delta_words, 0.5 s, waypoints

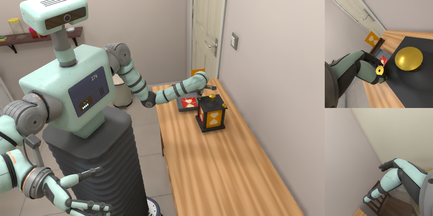R -150 427 269, 90 27 35, 36 0 -93, 81, tips 13 -10 103, 18 89 104, 3 90 105. L 167 831 1106, 0 100 0, -5 0 -100, 23, tips 13 -22 104, 20 -57 105, 5 -58 105. Base. Camera 1008, -4 63 77, 100 6 0

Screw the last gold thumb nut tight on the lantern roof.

R right 0 tipaway 0 L away 1 cw 42 close 17t501487497i499506499m500507498 B500500500
